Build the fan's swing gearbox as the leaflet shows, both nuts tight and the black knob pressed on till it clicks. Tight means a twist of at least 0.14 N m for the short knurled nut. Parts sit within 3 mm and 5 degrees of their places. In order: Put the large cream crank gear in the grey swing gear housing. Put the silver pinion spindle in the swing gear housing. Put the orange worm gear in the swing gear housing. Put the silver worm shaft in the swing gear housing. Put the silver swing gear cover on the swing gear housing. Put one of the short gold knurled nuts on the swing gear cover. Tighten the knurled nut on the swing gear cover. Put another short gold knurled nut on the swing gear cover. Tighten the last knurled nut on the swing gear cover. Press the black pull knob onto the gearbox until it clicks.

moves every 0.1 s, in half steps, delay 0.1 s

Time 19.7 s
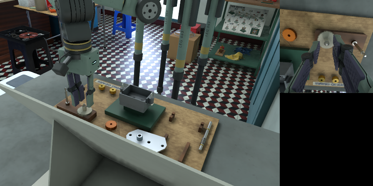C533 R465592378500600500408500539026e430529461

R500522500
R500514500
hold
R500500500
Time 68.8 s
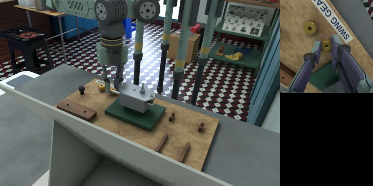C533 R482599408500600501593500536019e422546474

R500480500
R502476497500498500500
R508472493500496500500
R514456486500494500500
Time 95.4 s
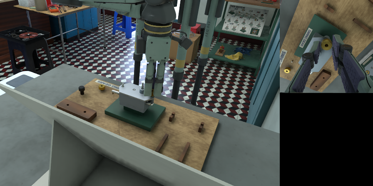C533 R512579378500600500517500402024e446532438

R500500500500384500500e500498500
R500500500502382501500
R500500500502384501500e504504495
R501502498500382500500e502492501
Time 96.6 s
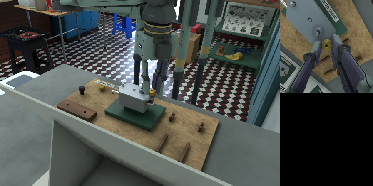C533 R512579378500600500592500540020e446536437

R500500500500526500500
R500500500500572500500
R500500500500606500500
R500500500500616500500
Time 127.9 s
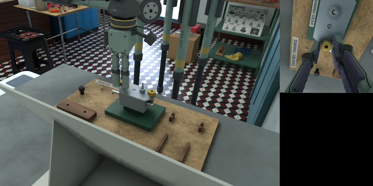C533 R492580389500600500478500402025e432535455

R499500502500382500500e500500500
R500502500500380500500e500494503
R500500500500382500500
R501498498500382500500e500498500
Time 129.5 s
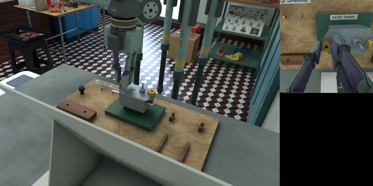C533 R492580389500600500581500442019e432531456

R500500500500620500500
R500500500500620500500e507472508
R500500500500620500500e503486505
R500500500500620500500e500500500
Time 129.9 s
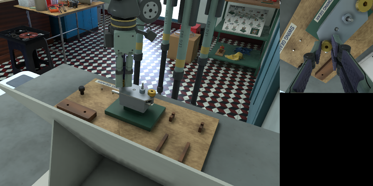C533 R492580389500600500508500400019e434525458

R500500500500620500500e498504499
R500500500500620500500e502494501
R500500500500622500500e500500500
R500500500500618500500e500500500
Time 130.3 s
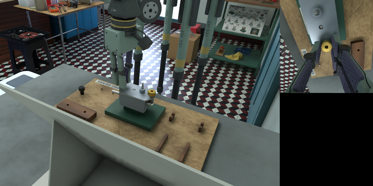C533 R492580389500600500436500423019e434524458

R500500500500620500500e500506497
R500500500500620500500e502496501
R500500500500622500500e500504497
R500500500500620500500e502496501
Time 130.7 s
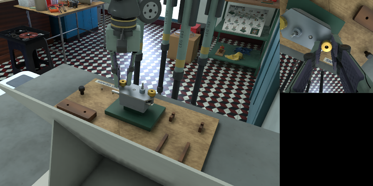C533 R492580389500600500401500510019e434524458

R500500500500620500500e500500500
R500500500500618500500e500500500
R500500500500622500500e498506499
R500500500500618500500e500502500
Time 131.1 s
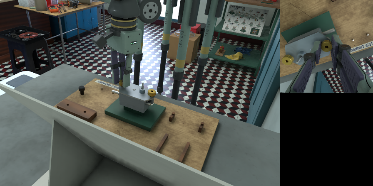C533 R492580389500600500444500583019e434524458

R500500500500620500500
R500500500500620500500e503482505
R500500500500620500500e500494503
R500500500500594500500
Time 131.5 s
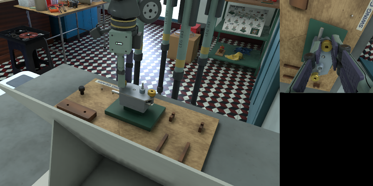C533 R492580389500600500518500598019e434522459

R500500500500546500500
hold
hold
R500500500500498500510
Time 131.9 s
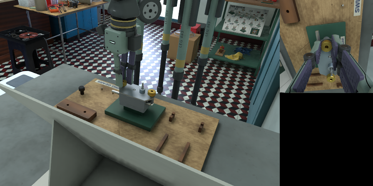C533 R492580389500600500558500582019e435521459

R500500500500498500505
hold
hold
R500500500500492500500
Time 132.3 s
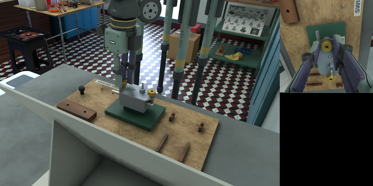C533 R492580389500600500557500582025e435521459

R500500500500452500500
R500500500500408500500e489538489
R500500500500386500500
R500502500500382500500
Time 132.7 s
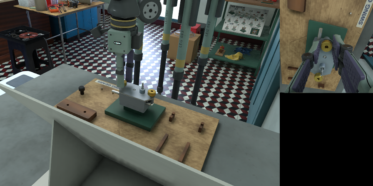C533 R492580389500600500526500596025e434524458

R500502500500382500500
R500500500500380500500
R500500500500382500500e497536488
R502500501500382500500e501510496
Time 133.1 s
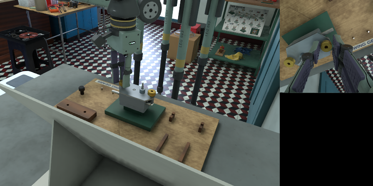C533 R492580389500600500435500576025e432532456

R503500500500380500500
R500500500499382502500e501500498
R500500500500378500500e500492503
R499500502500380500500
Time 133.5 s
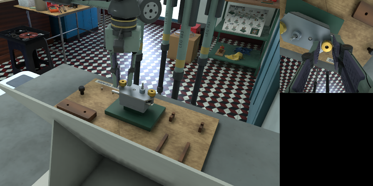C533 R492580389500600500400500510025e432535455

R500500500500382500500e498506499
R500502500500380500500e500498500
R500500500500382500500
R500498500500380500500e500494503
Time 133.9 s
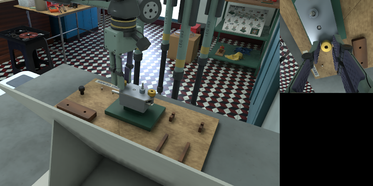C533 R492580389500600500438500422025e432534455

R500500500500382500500
R499500502500382500500e500508497
R500500500500382500500e502494501
R498500499499380502500
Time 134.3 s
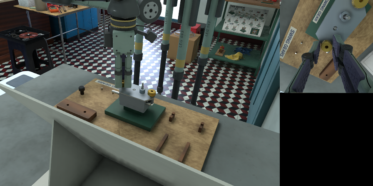C533 R492580389500600500520500402025e432535455

R500500500500380500500e500500500
R500502500502382501500e502490501
R498500499502382501500
R500500500500388500476e500494503
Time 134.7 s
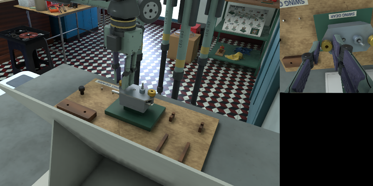C533 R491580389499600500588501452025e432534455

R500500500500428500500e502480507
hold
R500498500500496500500
hold
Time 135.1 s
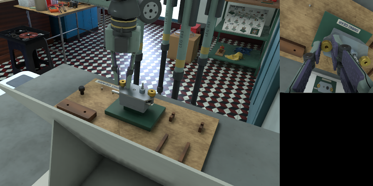C533 R492580389500600500600500493020e432532456

hold
R500498500500508500500
R500498500500548500500
R500498500500592500500
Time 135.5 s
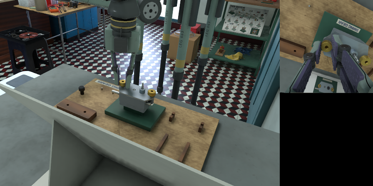C533 R492580389500600500599500487019e432532456

R500498500500614500500
R500498500499618502500
R500498500499618502500e505472509
R500498500500618500500e500494503
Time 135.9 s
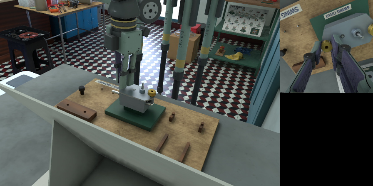C533 R492580389500600500566500425019e433525458

R500498500498618499500
R500498500500620500500e499500502
R500498500500616500500e500500500
R500498500500618500500e497510498
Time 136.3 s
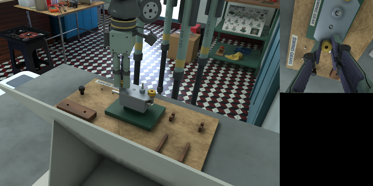C533 R492580389500600500474500403019e434524458

R500498500500618500500
R500498500500620500500e498504499
R500498500500618500500e500500500
R500498500500620500500e500502500
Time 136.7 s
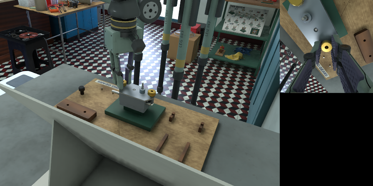C533 R492580389500600500410500457019e434524458

R500498500500618500500e502496501
R500498500500618500500e500504497
R500498500500618500500e498504499
R500498500500620500500e502496501
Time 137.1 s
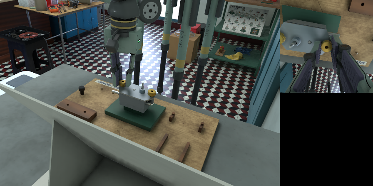C533 R492581389500600500409500542019e434524458

R500498500500618500500e500500500
R500498500500620500500e502494501
R500498500500620500500e498504499
R500498500500620500500
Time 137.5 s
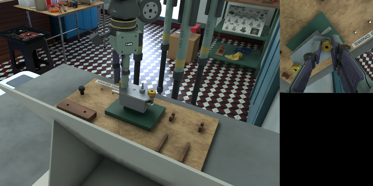C533 R492581389500600500472500596019e434524458

R500498500500620500500e507476508
R500498500500610500500
R500498500500570500500
R500498500500526500500
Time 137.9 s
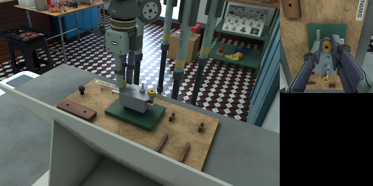C533 R492581389500600500551500586019e435520460

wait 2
R500498500500500500500
hold
R500498500500500500510
R500498500500500500506
hold
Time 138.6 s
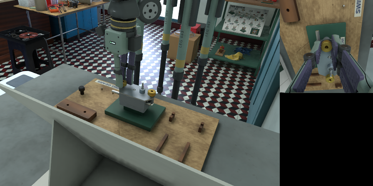C533 R492581389500600500555500583020e435519460

hold
R500500500500474500500
R500500500500428500500
R500502500500396500500
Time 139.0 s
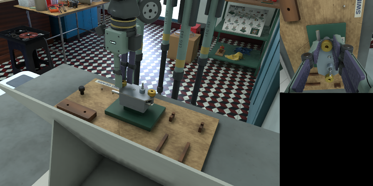C533 R492580389500600500549500587026e435519460

R500502500500384500500e488544486
R500500500500382500500
R500500500500384500500
R500500500502384501500
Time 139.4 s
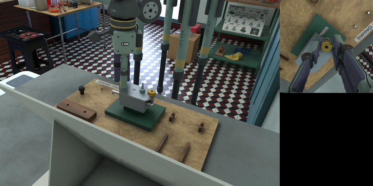C533 R492580389500600500471500596026e433528457

R502500501499384502500
R502500501500384500500e496536489
R500500500500384500500e500508497
R500502500500384500500
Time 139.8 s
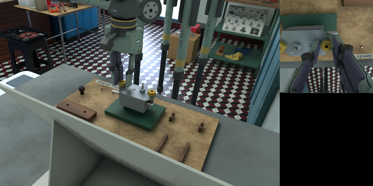C533 R492580389500600500409500541026e432535455

R499500502500382500500e500500500
R500500500500382500500e502494501
R500500500500386500500
R502500501500384500500e500500500
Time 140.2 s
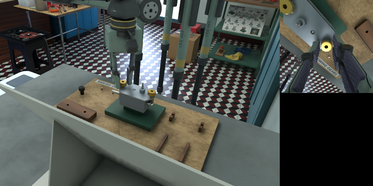C533 R492580389500600500410500457026e432534455

R500500500500382500500e502492501
R499500502499384502500
R500500500500384500500e500500500
R498500499500382500500e500500500
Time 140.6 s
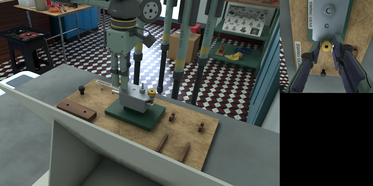C533 R492580389500600500473499404026e432534455

R498500499500382500500
R500500500500382500500e502494501
R500500500502384501500
R500498500502382501500e500504497
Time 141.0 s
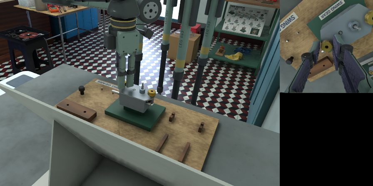C533 R492581389500600500556500417026e432535455

R500500500500384500500e500498500
R498500499500382500500
R500500500500382500500
R501502498500408500475
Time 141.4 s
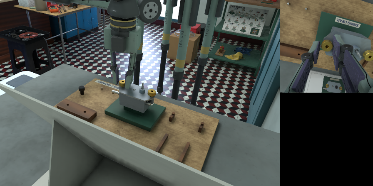C533 R491580389500600500599500488026e432535455

R500502500500456500500
hold
hold
hold
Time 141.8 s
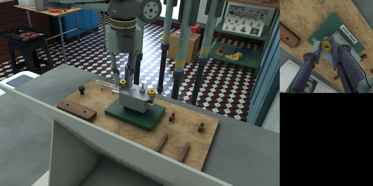C533 R492580389500600500596500529020e432539454

hold
R500500500500524500500
R500500500500568500500e501476508
R499500502500602500500
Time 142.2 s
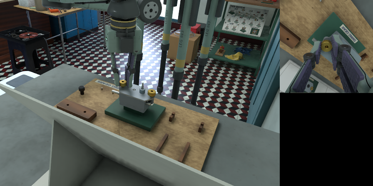C533 R492580389500600500597500523020e432538454

R499500502500614500500
R500500500500616500500
R500500500500614500500
R500500500500612500500
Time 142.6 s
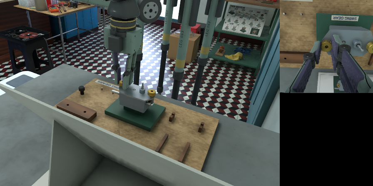C533 R492581389500600500585500447020e432531456

R500500500500614500500
R500500500500612500500e507474508
R500500500500612500500e503490502
R500500500500614500500e503490502
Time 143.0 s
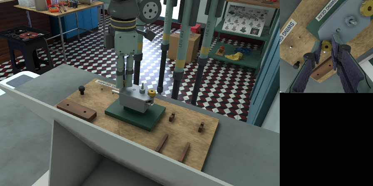C533 R492581389500600500519500402020e434525458

R500500500500614500500e500504497
R500500500500614500500
R500500500500614500500e500504497
R500500500500612500500e501500498
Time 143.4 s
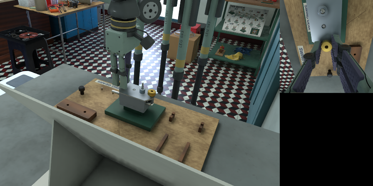C533 R492581389500600500440500420020e434524459

R500500500500614500500e501500498
R500500500500614500500e501500498
R500500500500612500500e500506497
R500500500500600500500e498510496
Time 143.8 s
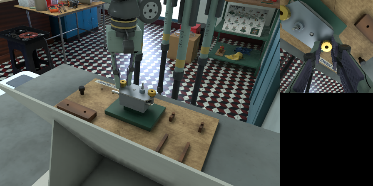C533 R492581389500600500402500480020e434524458

R498500499500574500500
R498498499500556500500
R498498499500552500500e502488504
R500498500500550500500e498504499
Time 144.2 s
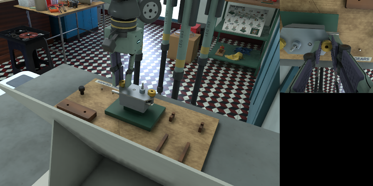C533 R492581389500600500412500547020e434524458

R500498500500550500500e497518495
R500498500500550500500
R500498500500550500500
R500500500500542500500
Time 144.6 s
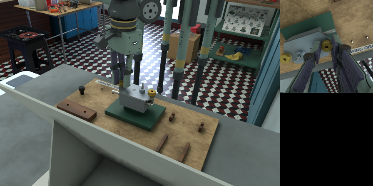C533 R492581389500600500434500575020e434525458

R500500500500530500500
R500500500500520500500
R500500500500516500500
R500500500500516500500e498504499
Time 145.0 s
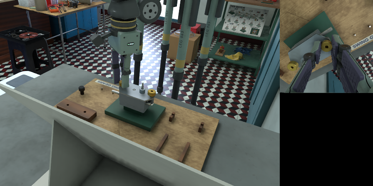C533 R492581389500600500454500589020e434523459

R500500500500518500500e495512496
R500500500500514500500
R500500500500508500500
hold
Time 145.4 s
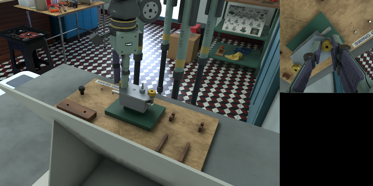C533 R492581389500600500464500593020e434524458

hold
R500500500500502500510
R500500500500500500506
R500500500500500500500
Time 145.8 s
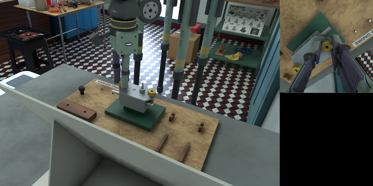C533 R492581389500600500465500594021e434524458

hold
hold
hold
R500492500
R500484500
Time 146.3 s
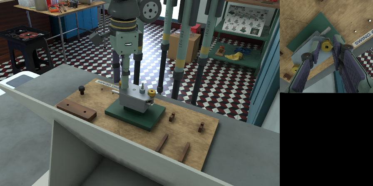C533 R492580389500600500465500594026e434524458

R500474500e503496500
R499470502500498500508
R492478507499492504500
R481492511497484510500
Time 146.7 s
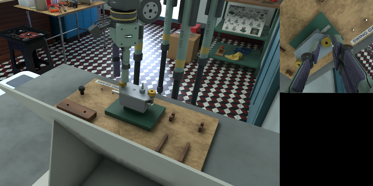C533 R491575389500600500464500593027e434522459

R468500521491468518500
R454504530486454524500
R443508537479442530500
R441514540475436529500
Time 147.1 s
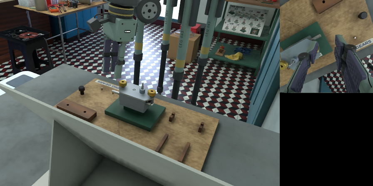C533 R484575394486599490441500580034e432521465

R439524541469430526500
R439532539467432522500
R443536537465432518500
R445538538463432514500
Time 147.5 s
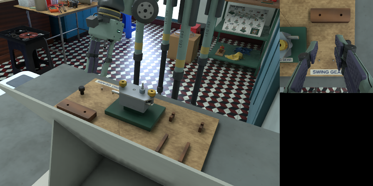C533 R471581402482589458409500541034e422529490

R447534538463434509500
R452534536462434503500e545626698
R456532529466442498500e562602661
R463530522471452498500
